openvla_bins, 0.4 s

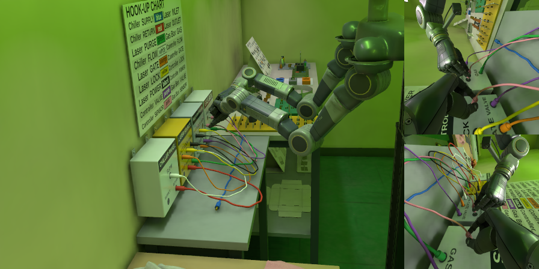R 63 -80 1892, -64 70 32, -24 21 -95, 2, tips 12 34 124, 16 57 126, 7 45 63, -10 43 56, -22 42 51. L 41 -44 1796, -60 64 48, -18 47 -86, 2, tips 14 -34 124, 17 -57 126, 7 -45 63, -10 -43 56, -22 -42 51. Base. Camera 730, -8 -94 -34

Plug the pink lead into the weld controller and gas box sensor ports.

126 128 131 128 128 128 0 127 128 128 128 129 129 128 128 128 128 128 128 128 128 128 126 128 129 128 128 128 0 129 128 128 127 127 129 128 128 128 128 128 128 128 128 128 128 128 128
